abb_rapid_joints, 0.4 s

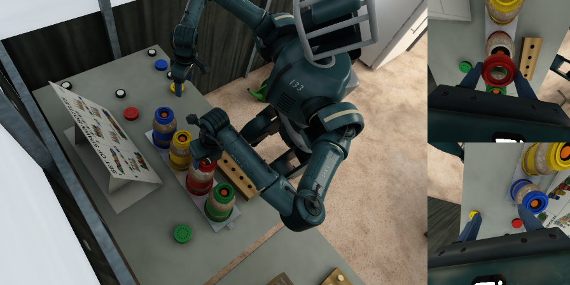R joints 117 33 -102 100 113 -90 104, 436 -118 241, -1 -1 -100, 63 78 -1, 76. L joints 99 45 -84 106 100 -100 165, 433 179 217, 0 0 -100, -98 -21 0, 65. Torso joints 352. Base. Camera 616 550 996, -24 -47 -85, -95 28 12
T_ROB_R: MoveAbsJ [116.8,32.8,-102.1,100.1,112.9,-89.8,103.9], vmax, fine, tool0;
T_ROB_R: g_MoveTo 76.1;
T_ROB_L: MoveAbsJ [99.5,44.6,-83.9,106.2,100.1,-100.3,165.2], vmax, fine, tool0;
T_ROB_L: g_MoveTo 65.2;
Set_torso [352.4];
Set_base [0.0,0.0,0.0];

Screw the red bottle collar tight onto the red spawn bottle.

T_ROB_R: g_MoveTo 76.7;
T_ROB_L: MoveAbsJ [96.1,42.6,-85.5,106.5,96.8,-97.0,166.8], vmax, fine, tool0;
T_ROB_L: g_MoveTo 50.0;
Set_base [-0.1,0.1,0.0];
